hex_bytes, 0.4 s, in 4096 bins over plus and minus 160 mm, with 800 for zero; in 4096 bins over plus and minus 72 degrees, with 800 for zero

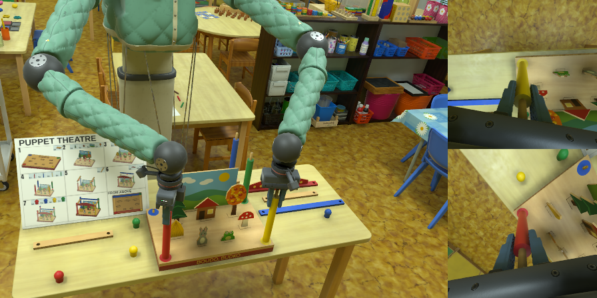R -75 803 890, 0 100 0, 10 0 99, 23. L 252 803 998, 0 100 0, -100 0 -5, 23. Camera 1006, 6 53 85, 99 -11 0

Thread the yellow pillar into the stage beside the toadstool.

8047F48098017FA7E7A798098028077FF7FD7E9AD3
